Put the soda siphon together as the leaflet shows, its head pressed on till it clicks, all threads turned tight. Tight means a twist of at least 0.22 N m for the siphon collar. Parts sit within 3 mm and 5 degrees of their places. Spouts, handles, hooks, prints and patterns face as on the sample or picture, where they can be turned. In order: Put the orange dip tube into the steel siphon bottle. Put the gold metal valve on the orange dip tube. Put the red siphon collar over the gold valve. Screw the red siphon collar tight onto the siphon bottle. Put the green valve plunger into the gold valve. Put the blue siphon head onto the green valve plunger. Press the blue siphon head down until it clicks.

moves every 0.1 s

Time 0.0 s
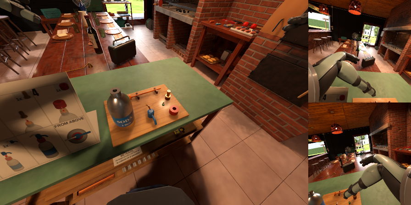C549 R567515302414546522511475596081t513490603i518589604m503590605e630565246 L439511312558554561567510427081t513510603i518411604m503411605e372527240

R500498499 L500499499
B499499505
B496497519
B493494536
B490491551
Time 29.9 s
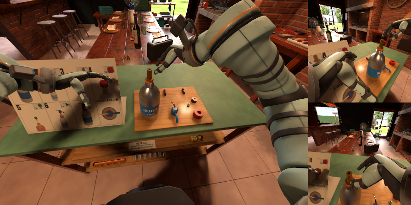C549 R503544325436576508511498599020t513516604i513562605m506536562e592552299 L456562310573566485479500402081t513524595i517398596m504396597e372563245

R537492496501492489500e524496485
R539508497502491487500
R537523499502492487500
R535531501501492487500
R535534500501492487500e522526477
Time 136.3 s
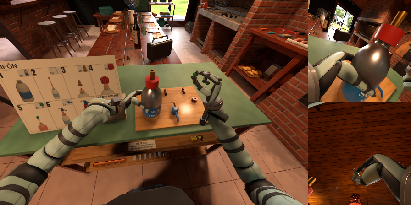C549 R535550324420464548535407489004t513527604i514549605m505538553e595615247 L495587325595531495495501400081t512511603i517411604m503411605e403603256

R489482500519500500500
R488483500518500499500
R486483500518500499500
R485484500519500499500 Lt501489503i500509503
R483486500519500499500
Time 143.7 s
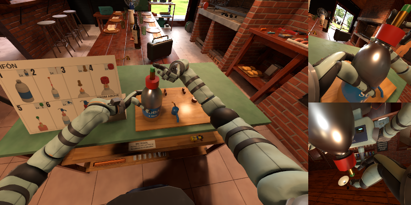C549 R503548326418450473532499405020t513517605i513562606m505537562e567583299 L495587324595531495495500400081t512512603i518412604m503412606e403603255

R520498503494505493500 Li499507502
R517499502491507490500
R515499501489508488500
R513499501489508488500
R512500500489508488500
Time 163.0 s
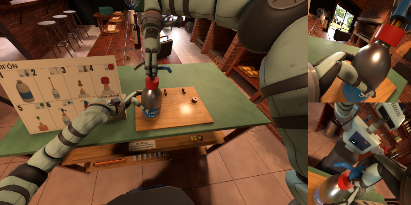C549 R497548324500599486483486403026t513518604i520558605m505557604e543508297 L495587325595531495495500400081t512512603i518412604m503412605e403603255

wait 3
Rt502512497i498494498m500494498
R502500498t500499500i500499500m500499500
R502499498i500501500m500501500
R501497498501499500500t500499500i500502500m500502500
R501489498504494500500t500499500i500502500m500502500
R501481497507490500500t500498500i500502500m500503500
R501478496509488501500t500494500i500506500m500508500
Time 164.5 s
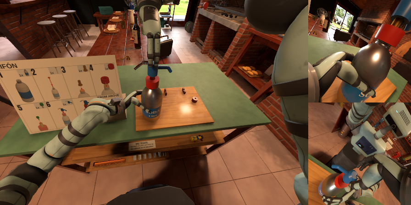C549 R498538324500600499501499400043t512511605i520566605m506567606e536499288 L495587324595530495495500400081t512512603i517412604m503412605e403603255

Rt500501500
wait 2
Rt500506500i500495500m500494500
Rt500511500i500489500m500489500
Rt501509499i500496500m500496499 Lt502488503i499507502
Rt500501500m500499500
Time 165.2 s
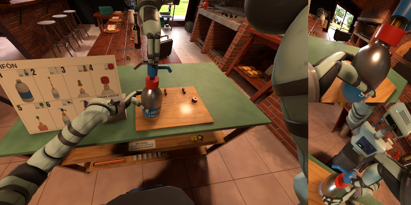C549 R498538324500600499501499400026t513520604i520559605m505559605e536499288 L495587324595531495495500400081t512512603i517412604m503412605e403602255

Rt500503500i500497500m500497500
Rt501510498i500493499m500494499
Rt502525491i499486496m499487495
Rt499500500i500498500m500499500
Rt500505499i500498500m500497500
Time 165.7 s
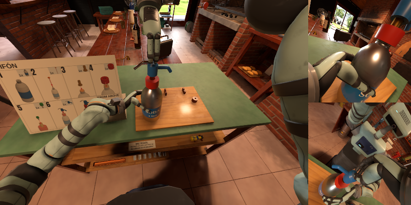C549 R498538324500600499501499400003t514535600i519550603m505551603e536499288 L495587324595531495495501400081t512511603i517412604m503412605e403603255

Rt499488504i501505502m501505503e504505504
Rm500503501
R502502498
R501504498e504506505
R501505497e506506506
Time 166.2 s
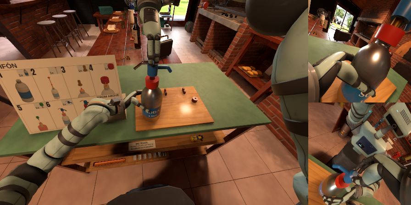C549 R498539324500600499501499400019t513524604i520555605m505555605e538500290 L495587324595531495495501400081t512511603i517412604m503412605e403603255

R502506497
R501508498
R501509499
R501510500m500499501
R501511501500500500500
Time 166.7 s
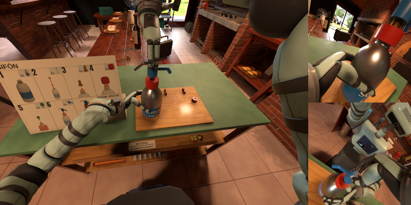C549 R498541324500600500501500400022t512522604i520555605m505557605e540501292 L495587325595531495495501400081t512511603i517411604m503412605e403603256

R501512500t501505500i500498500m500499500
R502509499t501508499i499497500m500498499
R502510500
R501511500m500498499
Ri500497499 Lt500489503i500509502
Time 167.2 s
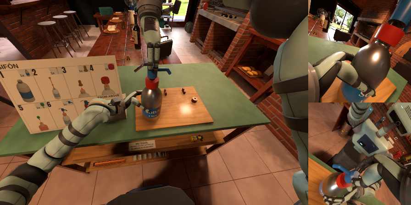C549 R498543324500600500501500400022t512521604i520555605m505557605e541501292 L495587325595531495495501400081t512511603i517411604m503412605e403603256

hold
hold
hold
hold
R501505501t501504499i500499500m500499500 Lt501494501i500504501m500502500
R501501500t500499500i500499500m500499500 Lt501500500i500501500m500501500
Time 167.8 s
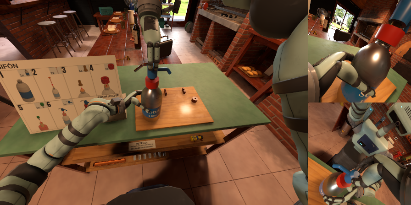C549 R498542324500600500501500400023t512521604i520555605m505557605e540501292 L495587325595531495495500400081t512511603i517411604m503412605e403602256

R501501500i500501500m500501500 L497497500t500501499i500499499m500499500
R501500499t500498501i500502500m500502500 L492495500t500502499i500498499m500498500
R501497498501500501500t500497500i500502500m500502500 L484493499t500502499i500497499m500497499
R502492498502500502500t500496500i500503500m500503500 L477491500t500505497i500494497m500493496
R503483496504500504500t500491500i500510500m500508500 L470488501t500509495i500488493m500488493
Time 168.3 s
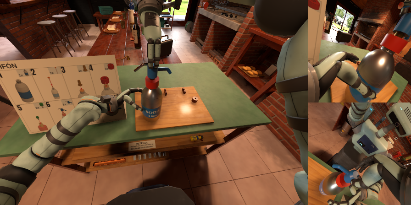C550 R498540324498600502501502400030t512517604i521559605m505560605e541500291 L486584325595531495495500400081t512516600i517407601m503406603e397599254

R505477493506500505500t501490500i500512500m500511500 L466487501t501510494i500489493m500489493
R515480482509500507500 L471489500t502507496i500493496
R525487471510500509500 L481492499
R530490466510500510500e565485481 L493496499t501501499
R530491467509500509500e559493481 L500498500
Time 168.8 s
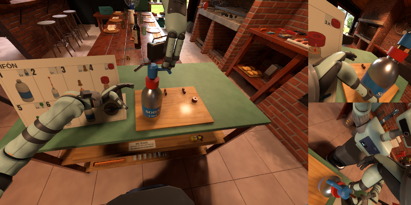C549 R508531313483597519499520402049t512508604i521570605m505570605e564489282 L475580325595531495495500400081t514524596i517398596m503397597e388592250

R523493475507500507500e545500486 Lt499500499
R514495483505500504500e530505494
R506497491
R502499496500500500500
hold
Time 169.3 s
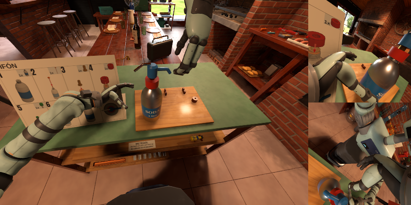C549 R513530307478594526498526403049t512508604i521570605m505570605e579489277 L475581326595531495495500400081t513524596i517398596m503397597e388592250

hold
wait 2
R501498500
hold
R500499500
hold
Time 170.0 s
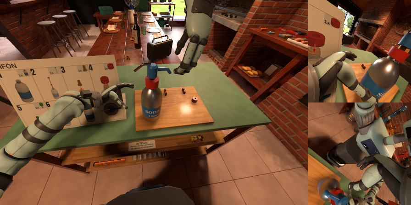C549 R513530307478594525498526403049t512508604i521570605m505570605e579489278 L475581326595531495495500400081t513524596i517398596m503397597e388592250

hold
hold
hold
hold
hold
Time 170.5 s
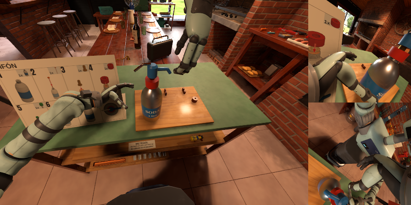C549 R513530307478594525498526403049t512508604i521570605m505570605e579489278 L475581326595531495495500400081t513524596i517398596m503397597e388592250

hold
hold
hold
hold
hold
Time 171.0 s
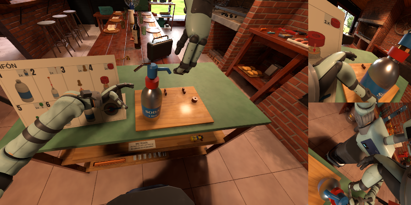C549 R513530307478594525498526403049t512508604i521570605m505570605e579489278 L475581326595531495495500400081t513524596i517398596m503397597e388592250

done
